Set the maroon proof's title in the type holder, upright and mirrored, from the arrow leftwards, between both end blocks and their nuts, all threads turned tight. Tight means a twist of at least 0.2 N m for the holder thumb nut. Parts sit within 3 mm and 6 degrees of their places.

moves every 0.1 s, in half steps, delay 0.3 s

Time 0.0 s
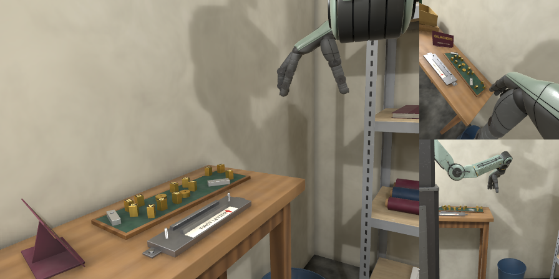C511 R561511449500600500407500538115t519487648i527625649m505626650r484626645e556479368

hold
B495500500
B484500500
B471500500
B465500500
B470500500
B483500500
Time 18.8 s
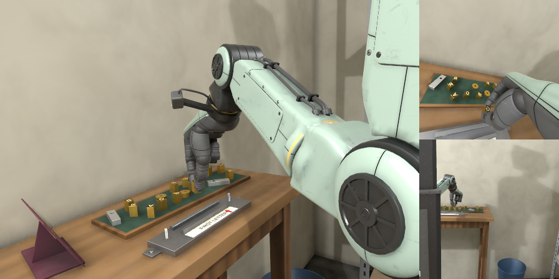C511 R491553413487599499463496593003t520540648i522571650m508553577r486551568e538526309

R516508496500476500500
R507504498500490500500
hold
R500500500
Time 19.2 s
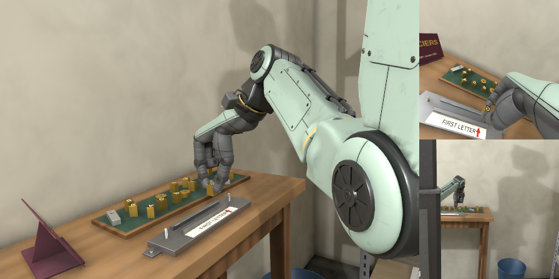C511 R498554411489599494431496573003t520540648i522571650m508553577r486551568e539525315

hold
hold
R500504500
R500508500501502498500
R501516498501502496500
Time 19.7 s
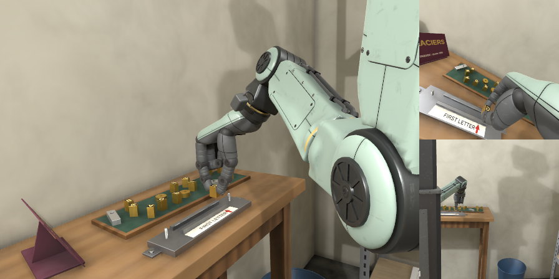C511 R499555411489599494428496570003t520540648i522571650m508553577r486551568e539525316

R501524498
R500524500
R500520500t502509497i501491497m500501499r500501500
R500512500t501504499i501496499
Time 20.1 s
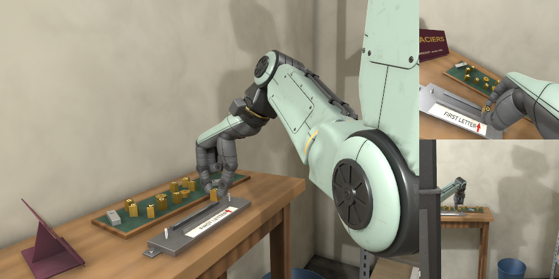C511 R499557411490599494429497570003t520540648i522571650m508553577r486551568e539525315

R500508500t500499500i500501500m500499500r500499500
Rm500499501r500499500
hold
Rt500499500i500502500
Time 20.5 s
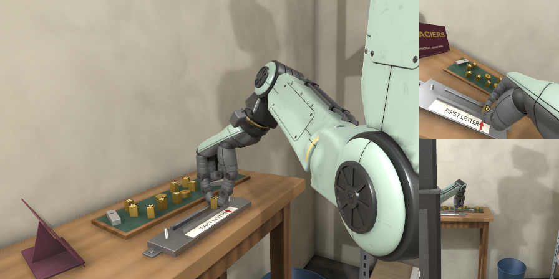C511 R499562411490599494429497570004t520540648i522572650m508554576r486552568e539525314

Rt500498500i500503500
Rt500496500i499505500
Ri499505500
Ri499502500
R500492500
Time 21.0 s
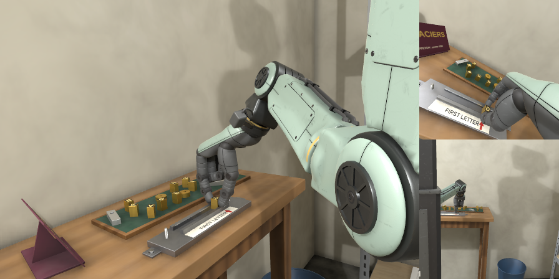C511 R499562411490599494429497570006t520538649i522572650m508553577r486551568e539525313

R500484500t500501500m500500502r500499504
R502474509500506500500m500500505r500499506
R502468521501514498500t500499500i500501500r500497508
R503470547501530498500t500499500m500499509r500499507
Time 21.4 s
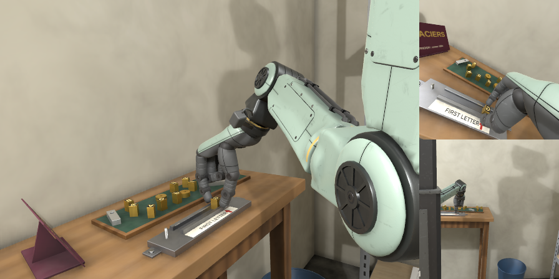C511 R499561411490599494429497570012t520534649i521577650m508553577r486551568e539525314

R505480573501548496500r500500506
R506490590504560495500m499500506
R505498600504568495500r500500502
R507500602504570495500m500501502
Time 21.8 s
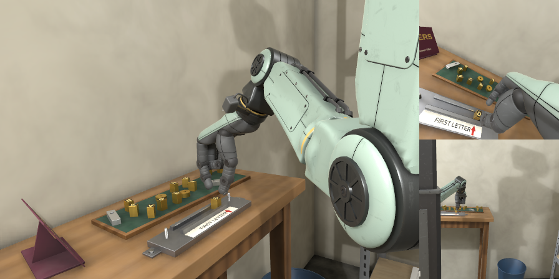C511 R500555417491599496438497579012t519534649i521578650m508553582r486548576e538525317

R506498604504570495500
R505500602502568492500
R505500593502562492500
R505500587502558494500
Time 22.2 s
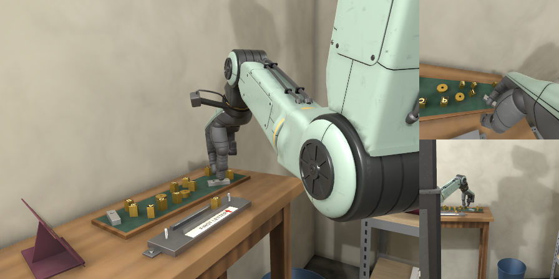C511 R501554435493600500476498597012t519534649i521578650m508552588r486549579e534522329

R504502578502554494500
R504502570502548494500
R504504562499540496500
R502504542499528498500
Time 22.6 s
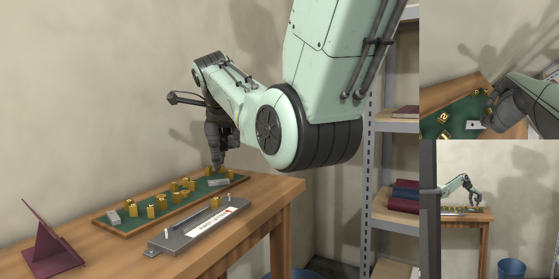C511 R503554459498600503530498595013t519534649i521578650m508553589r486548579e526514347

R502502521501516498500
R502502507
hold
hold
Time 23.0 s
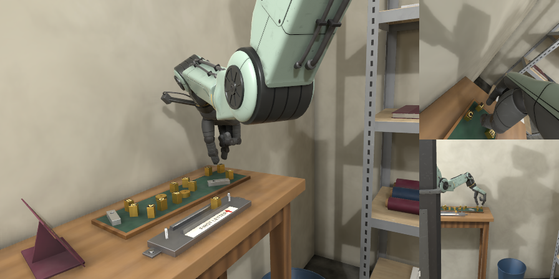C511 R503555473501600502557498582013t520534649i521578650m508553589r486548579e519503363

hold
hold
hold
R500506506
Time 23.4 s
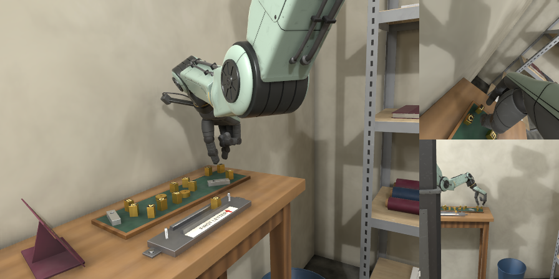C511 R504555473502600502559497580013t519534649i521578650m508553589r486548579e518502364

R502514513
R502524513
R503528511t500502500i500499500
R502524507t500505500i500496500
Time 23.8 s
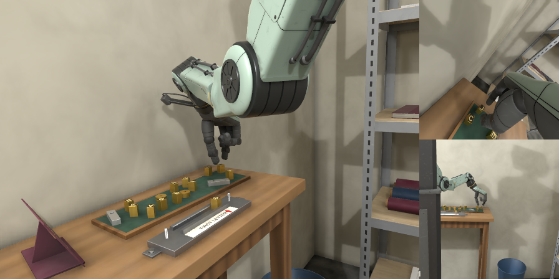C511 R504556474502600503559497581013t519534649i521578650m508553589r486548579e518502365

R500514500
R499506498t500504500i500496500
Rt500504500i501496500
Rt500504500i501496500
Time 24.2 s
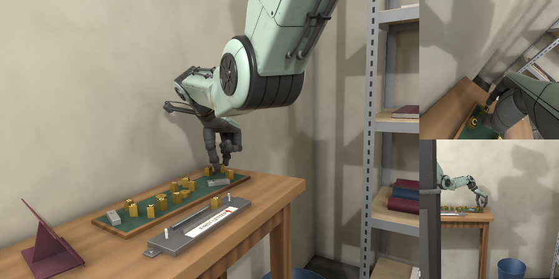C511 R504561477502600502559497581010t520536649i521577650m508553589r486548579e518500367

Rt500500499i500499500
Rt500504499i500496499
R500500500t501508497i501492497m500500496r500500497
R500492500t501512497i501489497r500500496
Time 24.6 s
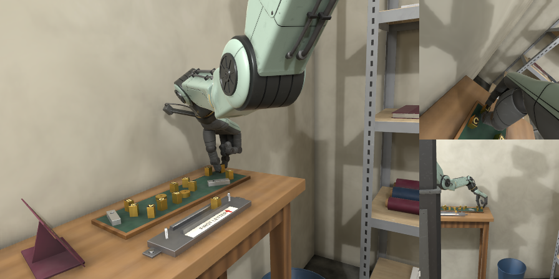C511 R504562476502600502559497581005t520539649i521573650m508553589r486548579e518500367

R500482500500498500500
R499470496500496500500m500500496r500500497
R500462487500492500500i502490497m500500496r500500497
R497468470500480500500r500500497
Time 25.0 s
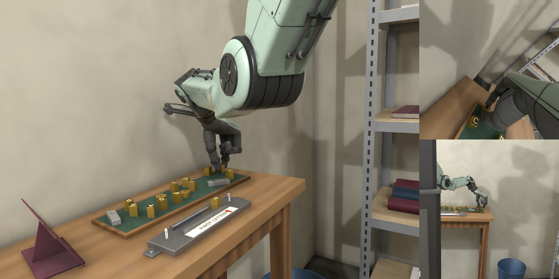C511 R504562476502600502559497581003t519540648i521572650m508553586r486548577e518500367

R495478455500468500500t502510497m500500496r500501497
R493486441500458500500r500501497
R492490431500450500500
R492498422500446500500m500500497r500501497
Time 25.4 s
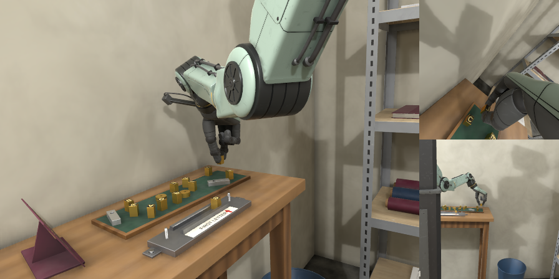C511 R504555475502600503555497584003t519541648i521572650m508553582r486548574e519504362

R492500416498442499500
R492502408498436501500
R490502403498432501500m500501498r500502498
R490500401498430501500
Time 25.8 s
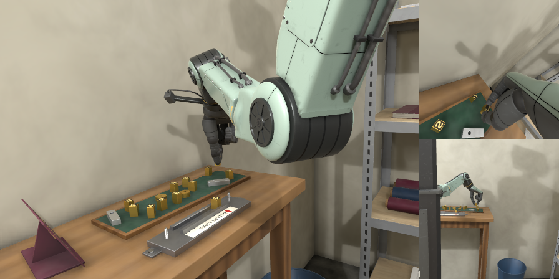C511 R502552458501600504518496598003t519541648i522572650m508553579r486550570e526515346

R489500398498428501500
R488504394498424501500
R488504394498424501500
R490506407498434501500
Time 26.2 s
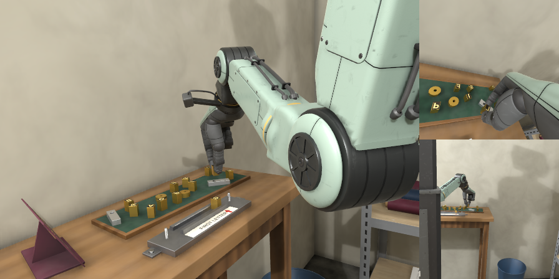C511 R500552437500600504468496595003t519541648i522572650m508554576r486552567e534522329

R492510429498448501500
R495512455496466501500
R496512478496484501500t503510497
R498508491496494501500
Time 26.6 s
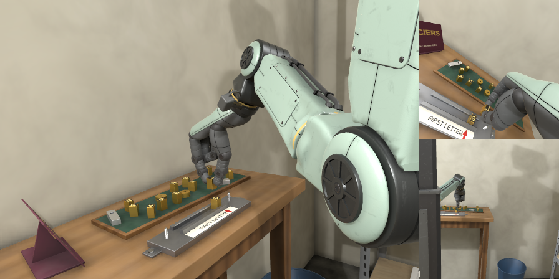C511 R497553415498600504424496564003t519541648i522572650m508554576r486552567e538525317

hold
hold
R502506501502506501500
R502512499504510501500
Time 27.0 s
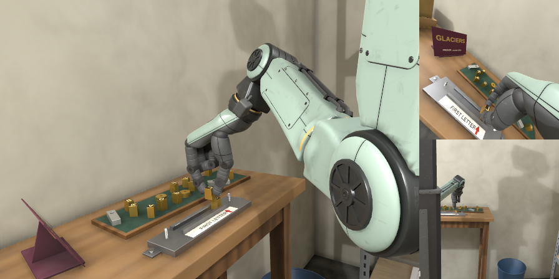C511 R497555408498600502414497551003t520541648i522572650m508554576r486552567e539525315

R501520496504510501500
R501524498504508501500
R502524501
R501518502t502508498i501492497
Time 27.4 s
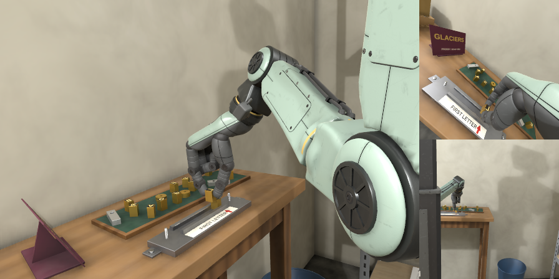C511 R497556408497600503416496554003t520541648i522572650m508554576r486552567e539525313

R501512502t501503499i500497499
R501506502t500499500i500501500
hold
R502502501501500498500t500499500i500501500
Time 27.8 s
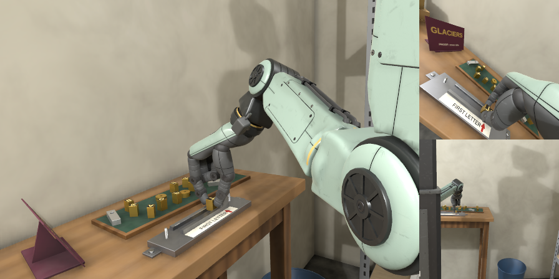C511 R497561408497600505418495557004t520541648i522572650m508554576r486552567e539526310

Rt500499500i500501500
Rt500496500i500503500
Rt500494500i500504500
Rt500494500
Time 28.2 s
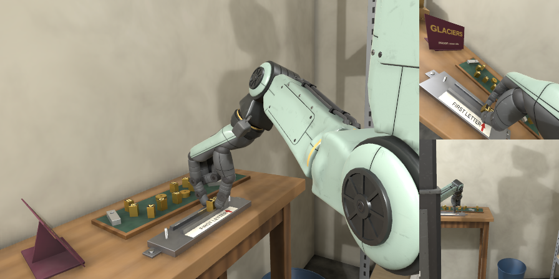C511 R497562409497600505418495557006t520540648i522574650m508554576r486552567e539526310

R498498499t500495500
R498492499t499500500i499501500m500499503r500499503
R498484499i499500500m500499507r500498506
R494474500500494500500
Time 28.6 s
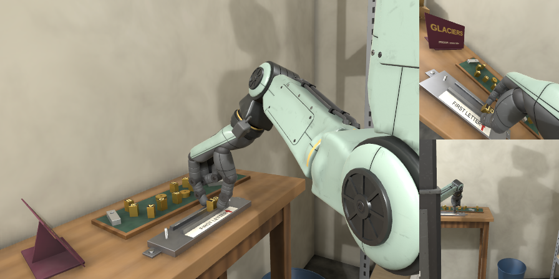C511 R498562409497600505418495557012t520535648i522578650m508554576r486552567e539526310

R483468501500486500500i500499500m499499511r500497510
R460472502498468499500i500497499
R437480502498450501500t501504499i501494498m500500504r500499504
R418488502498434501500t500501501i500499500m500500502r500500502
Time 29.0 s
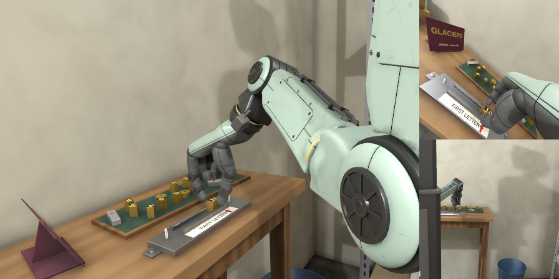C511 R497559408497600505417495555013t519534648i521578650m509553581r486550572e539526311

R407498503496426499500t500502500i500498500r500501500
R416502502496434499500t500505499i500495499m500500498r500501498
R433502501498446501500t500499500i499501500m500500501r500500501
R456504499498466501500
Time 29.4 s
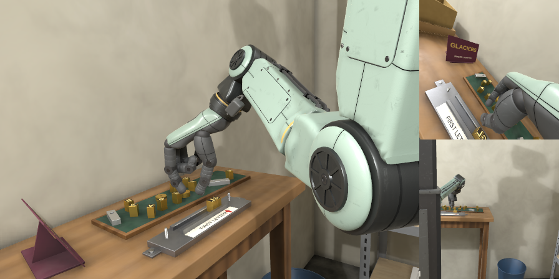C511 R484554409496600503403496523008t520537648i521574649m508552588r486548579e535523325

R477504499498482501500t500497501m500500502
hold
hold
hold
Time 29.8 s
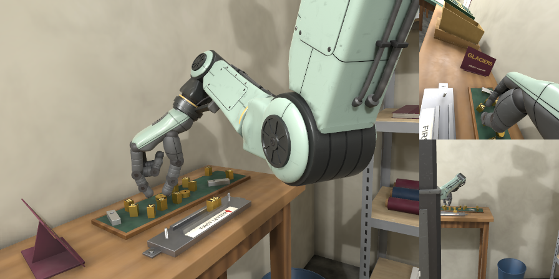C511 R470555409497600500401497484006t520538648i521573649m508552588r487549579e527518340

R495506494
R488514490
R488524490502500499500
R492530491t500502500
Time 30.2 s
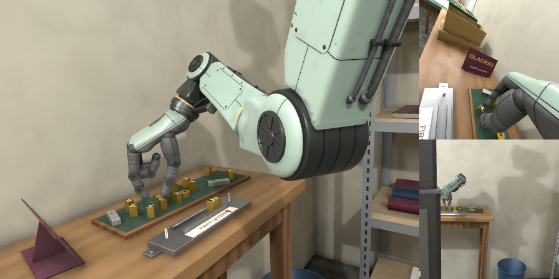C511 R468555409496600499402496480009t519536649i521576650m508552590r487548580e527517342

R495524494t500505500i500497500
R498514499t500505500
R500506500t500505500i500496500
Rt500504500i501496500
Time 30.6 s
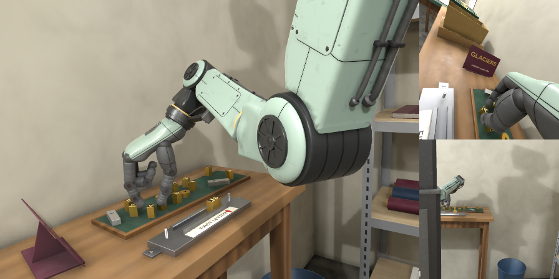C511 R466560407497600499402497480009t519536649i521576650m508552590r487548580e527518339

R500500500t500499500
Rt500502499i500499499r500500499
Rt501507498i501496499m500500498r500500498
Rt501512497i501492498m500499496r500500496
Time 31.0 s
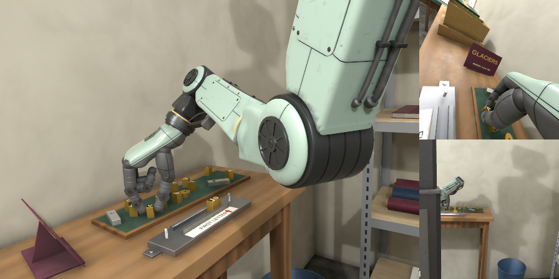C511 R466562407497600500402497480003t519541649i521573650m508552590r487548580e527518339

R500492500t501512497i501491497
R500482500i501489497m500500496r500500496
R502470499500504500500t502510497m500500496r500500497
R505462497500512500500m500500496r500500497
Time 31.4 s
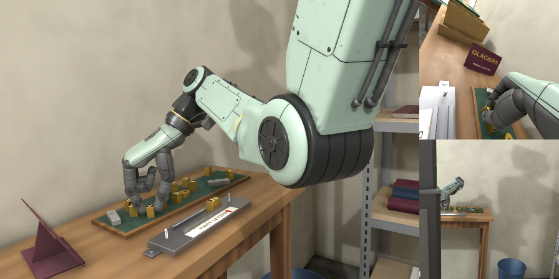C511 R466562407497600500402497480000t519543648i522572650m508552588r487548578e527518339

R511464497500528500500m500500496r500501497
R518474495500548500500
R523486492500568500500m500500496r500501497
R528496490500580500500
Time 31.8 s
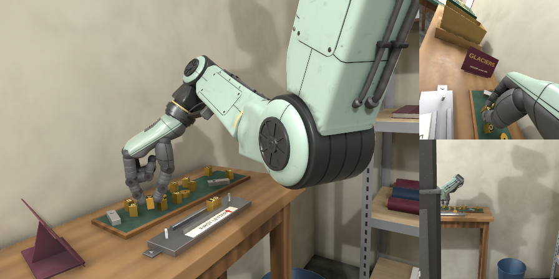C511 R466556407497600500401497484000t519543648i521571650m508552583r487548574e527519338

R530500490500580500500m500500497r500501497
R528500492500576500500
R526500491502572501500m500501498r500501498
R525502493502568499500
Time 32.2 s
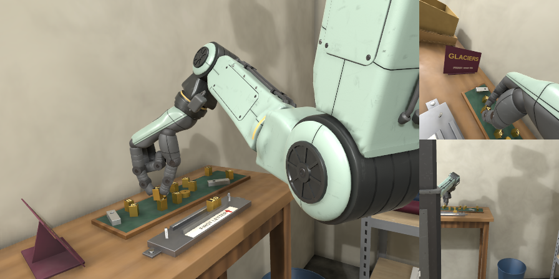C511 R471552405497600501405497532000t519543648i521571650m508552579r487550571e532523324

R525502493501566498500t503511497m500502499r500501499
R523500492501566498500
R523500494501566498500
R523502494501566498500
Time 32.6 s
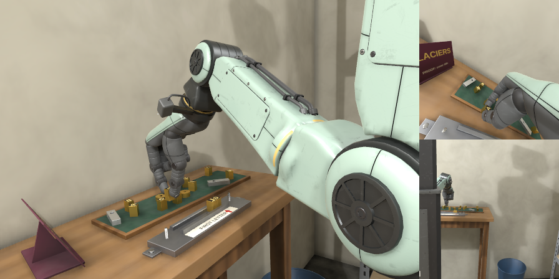C511 R477552403497600502437497577000t519543648i521571650m508553577r486551568e537526309

R523504492501568498500
R525502493501568498500
R525504493501570498500
R525510493499570498500
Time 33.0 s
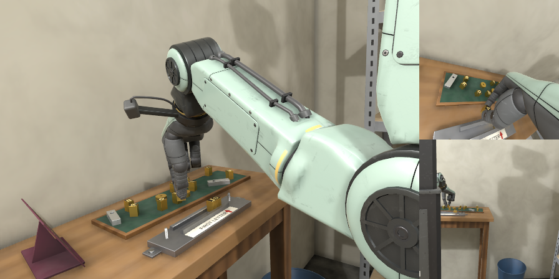C511 R483552402499600503482497598001t519543648i521571650m508554576r486551568e539526305

R518512495499556498500
R511510497499536498500
R505506497499518498500
R502502499498506499500
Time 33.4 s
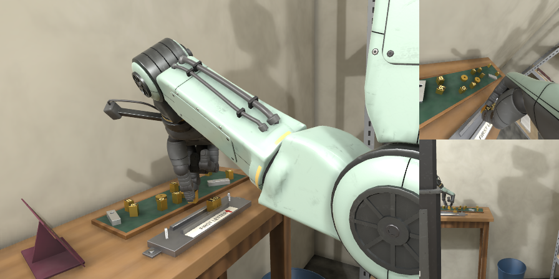C511 R489553400500600504535496594001t519543648i521571650m508554576r486551568e536526308

hold
hold
R501506498501502498500
R501512498502506499500
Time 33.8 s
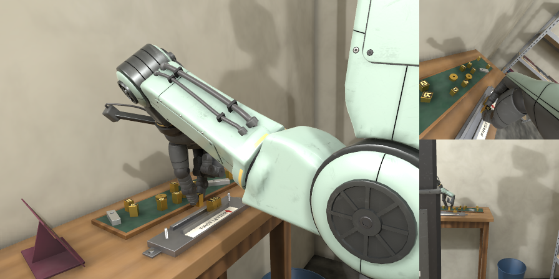C511 R490555400501600503551496586001t519543648i521571650m508554576r486551568e534525310

R499518498
R499522498502502501500
R501522498
R502518501500502500500t502508498i501492498
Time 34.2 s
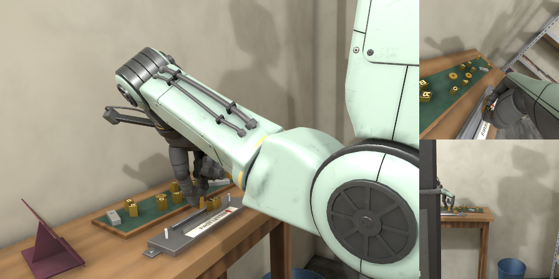C511 R490556400502600504553496585001t519543648i521571650m508554576r486551568e534525310

R499512502t501503499i501497499
R500506500t500499500i500501500
R500502500
Rt500499500
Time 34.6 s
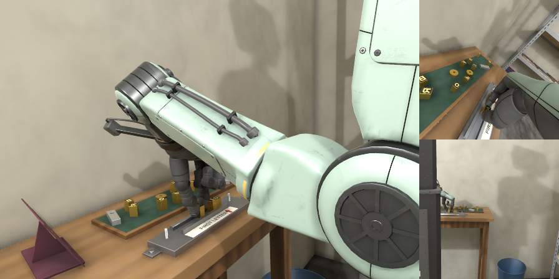C511 R490561400502600504554495584001t519543648i521571650m508554576r486551568e534525309

Ri499501500
Rt500497500i499503500
Rt500494500i499505500m500499503r500499503
Rm500499504r500498507
Rt500497500i500502500m500499509r500497508
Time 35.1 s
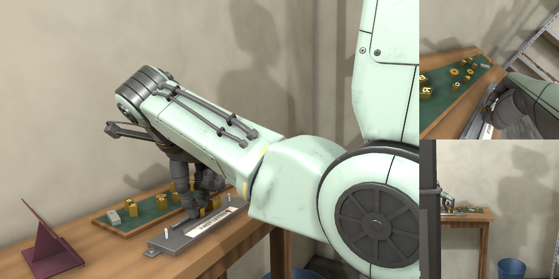C511 R490562400502600504554495584004t519541649i521573650m508554576r486551568e534525309

Rm500500505r500498508
R500492500
R500484500500498500500m499500503r500500503
R500474508500494500500r500500502
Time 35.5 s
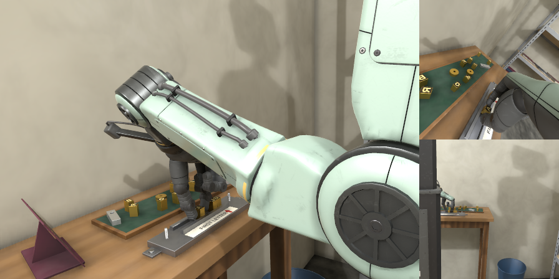C511 R490562400502600504554495584011t519536649i520577650m508553581r487549574e534526309

R502468521500488500500i500499500
R505472547500472500500t500501500m500500503
R508482571500456500500
R510490586500448500500
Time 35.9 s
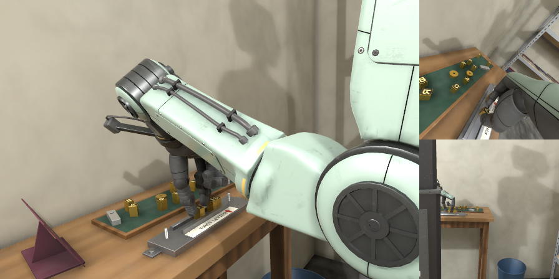C511 R490558400502600505552495585011t519535649i521577650m508553586r487548579e534525309

R512496593500446500500m500500502
R512500593500444500500m500500501
R510500593501444502500
R510500593501444502500
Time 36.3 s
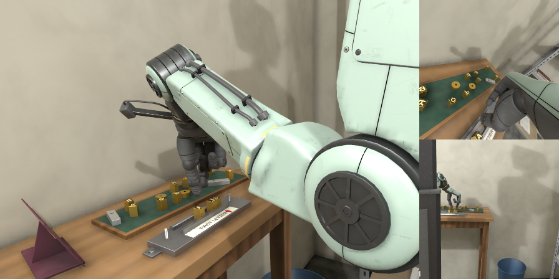C511 R492554415501600504525496597010t520536649i521577650m508553588r487548580e533525314

R512500593502444501500
R511498595502444501500
R510498591501446502500
R508500584501450502500
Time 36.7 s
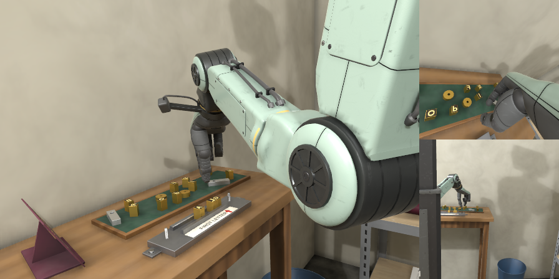C511 R494554435499600503483497598009t520536649i521577650m508552589r487548580e532523327

R508500578502454501500
R508500571502458501500
R508502565500462500500
R505504554500468500500
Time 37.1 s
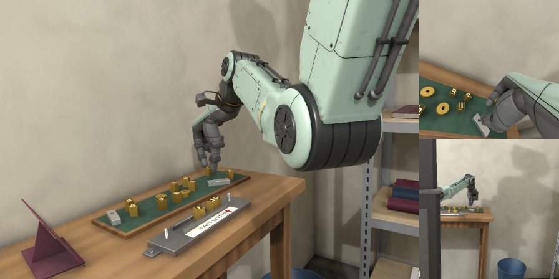C511 R496554453498600502449497586009t520536649i521577650m508552589r487548580e532515348

R502504534501478502500
R503502518501488502500
hold
hold
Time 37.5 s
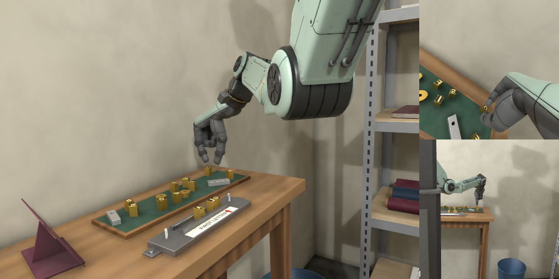C511 R497555469498600502423497564009t520536649i521577650m508552589r487548580e534503367

hold
hold
R491508502500502500500
R487516502
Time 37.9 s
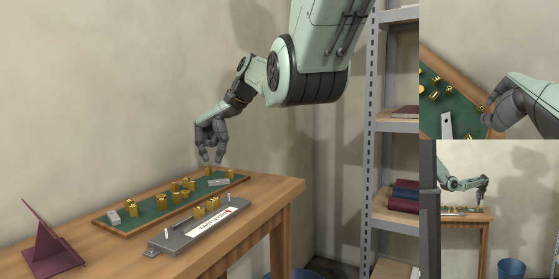C511 R498555471497600502420496560009t520536649i521577650m508552589r487548580e535500371

R487524502501502498500
R489528501t500502500i500497500
R494524500500502500500t500505500i500494500
R498516499
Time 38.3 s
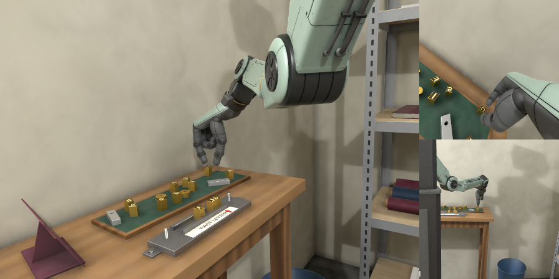C511 R496557472497600502420496560009t520536649i521577650m508552589r487548580e534500371

Rt500505500i501494500
R500502500t500502500i501494500
Rt500502499i501496499
Rt500506498i501493497m500500498r500500498
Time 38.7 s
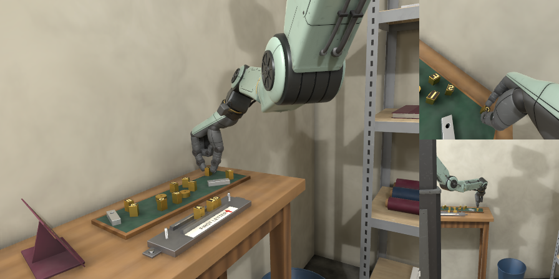C511 R495562472498600502421497561005t520539649i521573651m508552589r487548580e533499371

Rt501511497i502490496m500500496r500500496
R500498500t501512496i501489496
R500492500m500500496r500500496
R501482498m500500496r500500497
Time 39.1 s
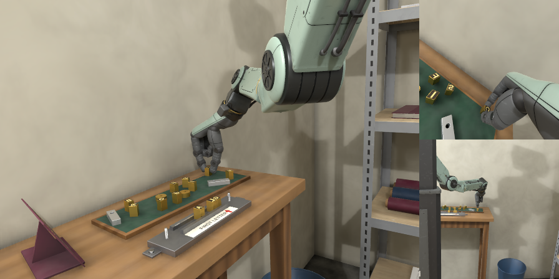C511 R495562472498600502421497561002t520540649i522570650m508553589r487548579e533499371

R500470494500502500500m500500496r500500497
R497462489500506500500m500500496r500501497
R494468471500516500500
R493476454500526500500m500500496r500501497
